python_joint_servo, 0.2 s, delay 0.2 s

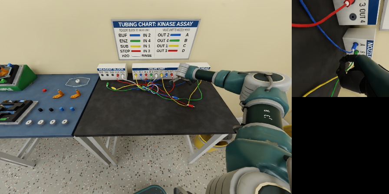R joints 90 62 -108 78 -137 79 -141, 549 -552 46, -42 -57 -70, 87 -48 -14, 0, tips 33 78 94, 29 110 122, 5 40 64, -10 37 59, -22 37 54. Torso joints 663. Base. Head -20 46. Camera 129 -33 535, 65 -24 -72, -34 -94 0
arm.servo_j([1.573, 1.087, -1.892, 1.361, -2.397, 1.387, -2.464])
arm.gripper.move(0.000)
arm.move_thumb(0.033, 0.078, 0.094)
arm.move_index(0.029, 0.110, 0.122)
arm.move_middle(0.005, 0.040, 0.064)
arm.move_ring(-0.010, 0.037, 0.059)
arm.move_little(-0.022, 0.037, 0.054)
torso.move(0.663)
base.move(0.000, 0.000, 0.000)
head.move(-0.351, 0.803)

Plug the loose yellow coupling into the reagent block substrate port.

arm.servo_j([1.562, 1.089, -1.894, 1.333, -2.398, 1.358, -2.475])
arm.move_thumb(0.033, 0.079, 0.095)
arm.move_ring(-0.010, 0.038, 0.059)
